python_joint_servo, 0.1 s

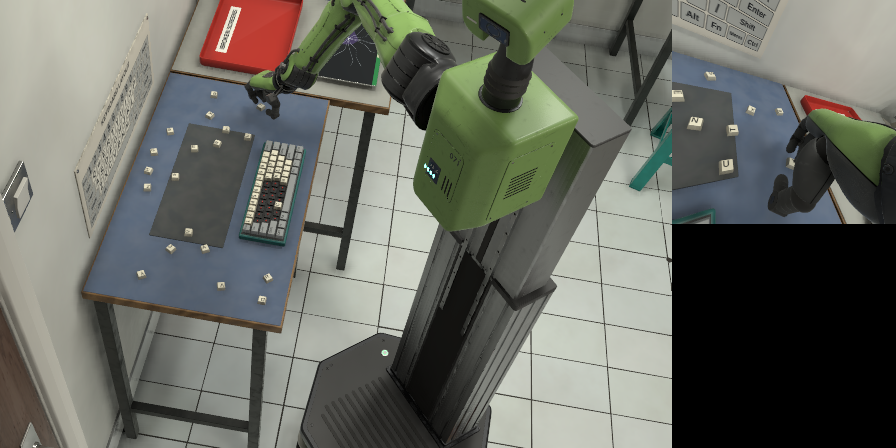R joints -62 66 74 -25 135, 79 -675 48, -1 -1 -100, 20 -98 0, 20, tips 17 22 106, 17 72 108, 6 43 74, -10 41 66. Torso joints 849. Base. Camera 824 611 1517, -39 -48 -79, -85 52 10
arm.servo_j([-1.087, 1.145, 1.299, -0.439, 2.351])
arm.gripper.move(0.020)
arm.move_thumb(0.017, 0.022, 0.106)
arm.move_index(0.017, 0.072, 0.108)
arm.move_middle(0.006, 0.043, 0.074)
arm.move_ring(-0.010, 0.041, 0.066)
torso.move(0.849)
base.move(0.000, 0.000, 0.000)

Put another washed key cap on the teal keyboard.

arm.servo_j([-1.050, 1.132, 1.114, -0.219, 2.242])
arm.gripper.move(0.021)
arm.move_thumb(0.016, 0.022, 0.106)
arm.move_index(0.016, 0.072, 0.108)
arm.move_middle(0.006, 0.044, 0.075)
